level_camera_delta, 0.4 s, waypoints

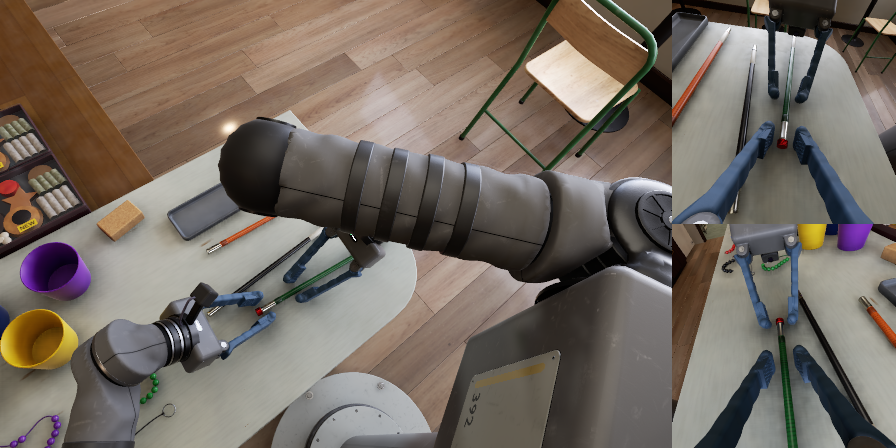R 33 743 247, -68 57 -46, -55 0 83, 26. L -34 743 201, 67 60 44, 55 0 -83, 26. Camera 763, 12 89 45, 99 -13 0

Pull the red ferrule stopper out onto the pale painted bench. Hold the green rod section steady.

R500502500500500500487 L500501500500500500492
